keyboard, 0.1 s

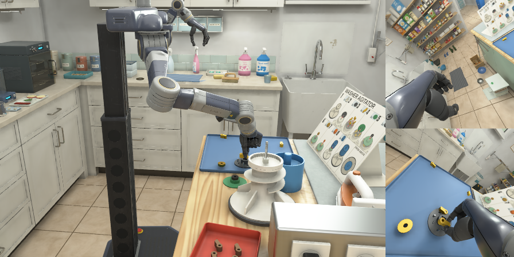R 213 579 1306, 0 100 0, 41 0 91, 0, tips 15 37 124, 16 58 125, 6 45 63, -10 43 56, -22 42 51. L 35 229 2023, 0 100 0, -100 0 -2, 40, tips 15 -19 124, 21 -74 125, 4 -75 125, -12 -75 122, -27 -77 109. Base. Camera 635, 0 34 94, 100 0 0

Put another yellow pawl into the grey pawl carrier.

R> d2 f2 s4
